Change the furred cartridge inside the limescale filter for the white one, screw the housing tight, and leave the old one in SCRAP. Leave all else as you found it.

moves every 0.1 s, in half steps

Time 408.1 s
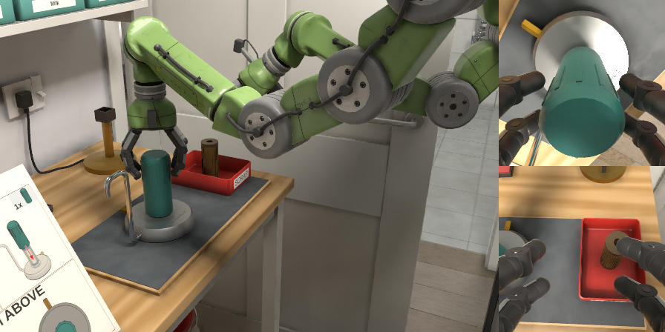C524 R491592527434571526538500593056t518464647i518536647m482536646r482463646e603578500 L457612492500600500598500519059t519537646i518462646m482463646r482537646e516571447

hold
L501498497
hold
Lt500495500i500505500m500505500r500495500
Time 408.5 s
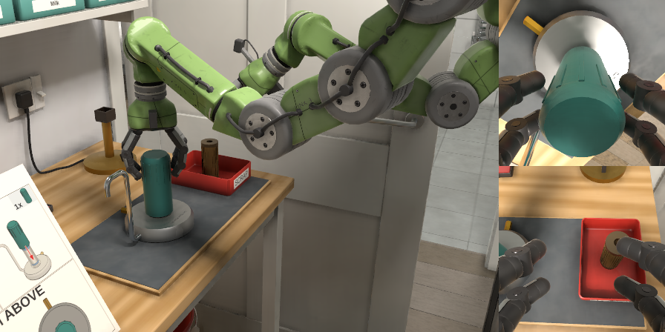C524 R492592527434571526538500593056t518464647i518536647m482536646r482463646e603578501 L457612492500600500598500520059t519537646i518462646m482463646r482537646e516571446

L502498499
Li500505500m500505500
Lt500496500i500505500m500505500r500495500
Lt500496500i500505500m500505500r500495500
Lt500496500i500505500m500505500
Lt500501500i500501500m500501500r500500501
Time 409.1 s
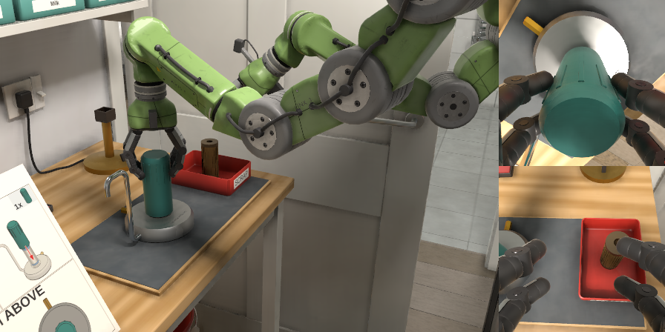C524 R491592527434571526538500593056t518464647i518536647m482536646r482463646e603578501 L457611492500600500598500520045t519531646i518469647m482470647r482531647e516571446

Lt500489498i500516496m500516496r500484496
Lt500477492i500533487m500533487r500466487
Lt500467486i500545477m500545477r500454476
L502498499500510500500i500544478r500456477
L502498499500530500500m500543478r500457478
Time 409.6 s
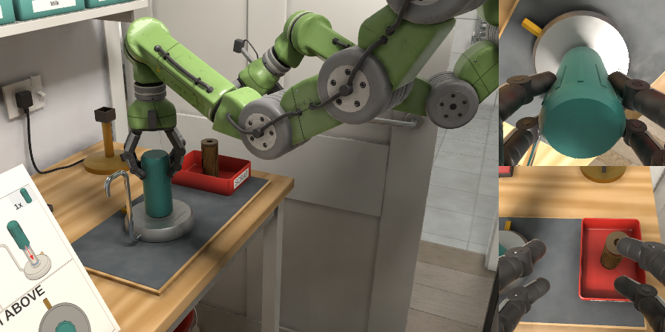C524 R491592527434571526538500593056t518464647i518536647m482536646r482463646e603578500 L457612492500600500599500514039t520527645i518472646m482473646r482527646e516571446

L502498499500558500500
L502498499500584500500
L502498499500602500500
L502498499500608500500
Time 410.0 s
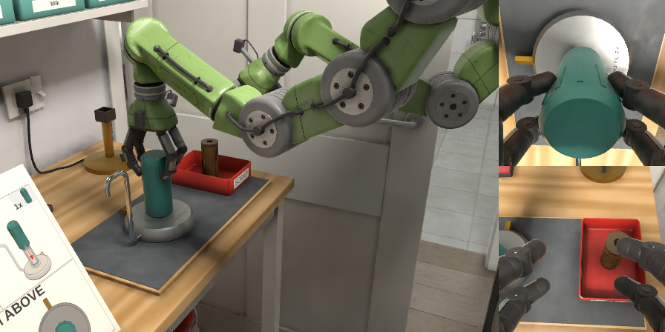C524 R491592527434571526538500593056t518464647i518536647m482536646r482463646e603578500 L457612492500600500587500451039t520527645i518472646m482473646r482527646e516570446

L502498499500610500500
L502498499500608500500
L502498499500608500500
L504498498500608500500
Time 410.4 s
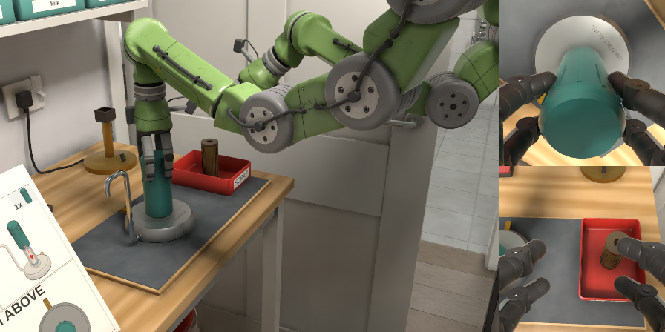C524 R491592527434571526538500593056t518464647i518536647m482536646r482463646e603578500 L457612492500600500523500403039t520527645i518472646m482473646r482527646e516568446

L504498498500608500500
L502498499500608500500
L502498499500608500500
L502498499500608500500
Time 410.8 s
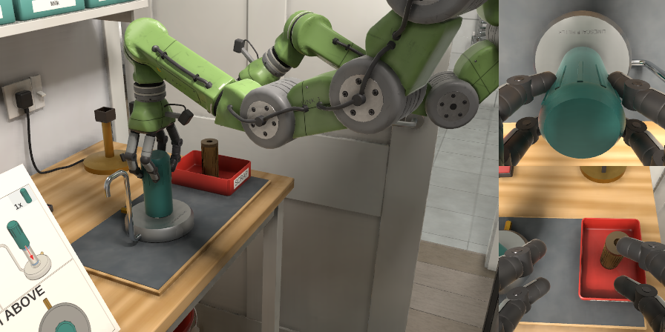C524 R492592527434571526538500593056t518464647i518536647m482536646r482463646e603578500 L457612493500600500445500417039t520527645i518472646m482473646r482527646e517566446

L502498499500608500500
L502498499500608500500
L501498497500608500500
L501498497500610500500
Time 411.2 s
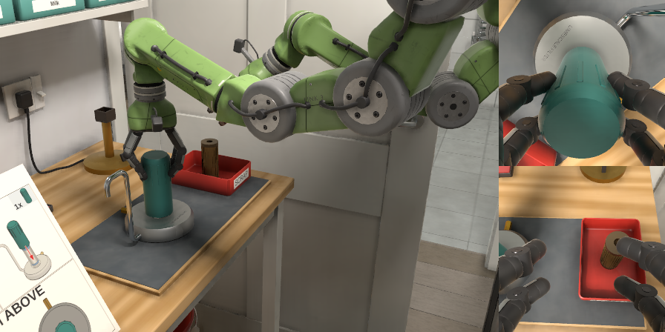C524 R491592528434571526538500593056t518464647i518536647m482536646r482463646e603578500 L457612493501600500401501484039t520527645i518472646m482473646r482527646e517564446

L501498497500608500500
L501500497500608500500
L501500497500608500500
L501498497500608500500
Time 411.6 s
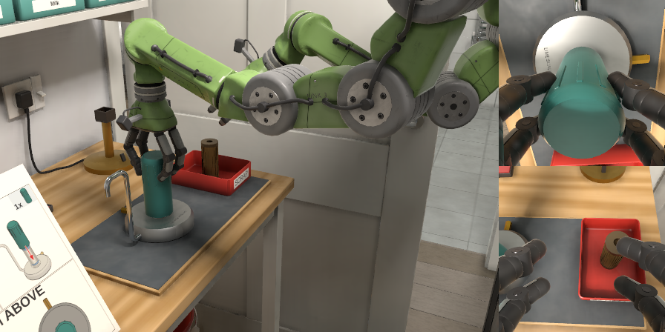C524 R492592528434571526538500593056t518464647i518536647m482536646r482463646e603578501 L458612493500600499421501561039t520527645i518472646m482473646r482527646e517561446

Re498502501 L501500497502608499500e502478499
L499500498502608499500
L499500498500608500500
L499500498501608502500
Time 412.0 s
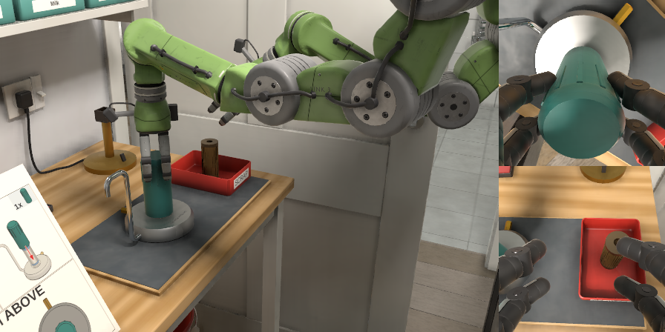C524 R492592527434571527538500593056t518464647i518536647m482536646r482463646e603578501 L458612493500600500491500600039t520527645i518472646m482473646r482527646e518557445

L499500498500610500500t498471488i501543479m501543479r501457479
L499500498500608500500i501543479m501543479r501457479
L500500500500608500500i501543479m501543479r501457479
L500500500500608500500i501543479m501543479r501457479
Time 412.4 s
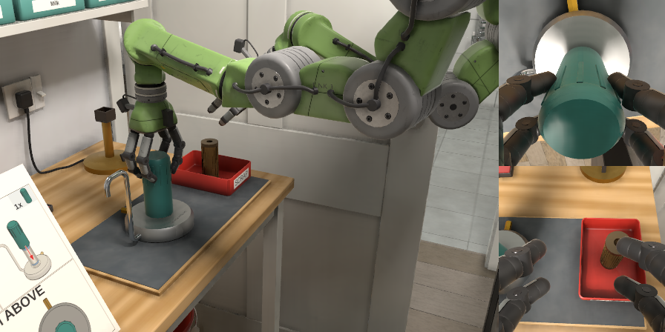C524 R492592527434571526538500593056t518464647i518536647m482536646r482463646e603578501 L457612492500600500567501575039t519527645i518472646m482473646r482527646e518554445

L500500500500598500500i501543479m501543479r501457479
L500500500500574500500i501543479m501543479r501457479
L500500500500556500500i501543479m501543478r501457478
L500500500500550500500i501543479m501543478r501457478
